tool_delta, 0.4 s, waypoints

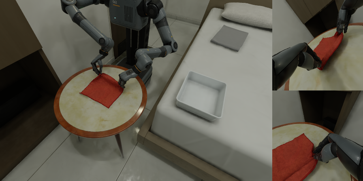R -249 672 724, 17 84 -52, -99 16 -6, 0, tips 16 38 124, 24 51 125, 6 50 125, -13 48 121. L -69 672 621, -23 97 -1, 87 21 44, 0, tips 15 -42 124, 24 -49 124, 6 -51 125, -13 -47 121. Camera 1285, 3 77 64, 100 -3 0

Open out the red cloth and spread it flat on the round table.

R451479507499501499500t504523491i499485493m500493496r500500500 L524544523500500500501t504476490i499514494m500507496r500500500
